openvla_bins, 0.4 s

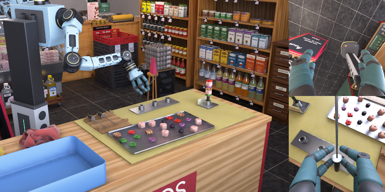R 0 -33 1916, 50 86 3, -46 30 -84, 12, tips 19 -14 131, 19 14 131, -19 15 132, -19 -15 131. L -710 -517 2497, 0 94 34, 85 18 -49, 112, tips 19 66 131, 19 -66 131, -19 -66 131, -19 66 131. Base. Camera 751, 0 -94 -34

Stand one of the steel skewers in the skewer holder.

165 115 153 110 118 72 27 128 128 128 128 128 128 128 128 128 128 128 128 128 128 128 128 128 128 255 128 128 128 128 128 128 128 128 128 128 128 128 128 128 128
